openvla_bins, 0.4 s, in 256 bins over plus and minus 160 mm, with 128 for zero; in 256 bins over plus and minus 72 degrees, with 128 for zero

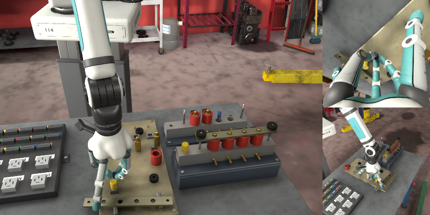R -121 169 765, -1 81 58, 100 -4 7, 8, tips 0 -12 147, 102 -33 139, 8 10 147, -7 9 147, -105 -34 136. Camera 1477, 1 -82 -58

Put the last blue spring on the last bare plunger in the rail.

152 77 111 128 139 136 0 128 128 128 127 128 129 128 128 128 128 128 128 131 129 130
